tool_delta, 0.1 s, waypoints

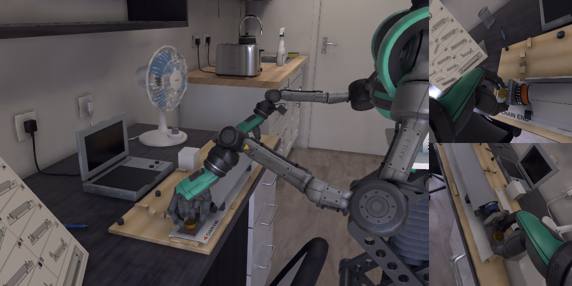R 122 471 1266, 1 100 0, -94 1 -35, 38, tips 15 20 125, 23 73 125, 6 73 125, -10 40 66, -21 39 59. L -55 462 776, 2 100 0, 98 -2 22, 36, tips 15 -21 124, 24 -72 126, 6 -73 125, -10 -40 66, -22 -39 59. Base. Camera 511, 0 33 94, 100 0 0

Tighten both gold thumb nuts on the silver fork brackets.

R501501500500500500463t503531490i499485496m500484495r500500497l500500497 L499499503500499497491t500499500i500501500m500501500r500500501l501500500 B500500500
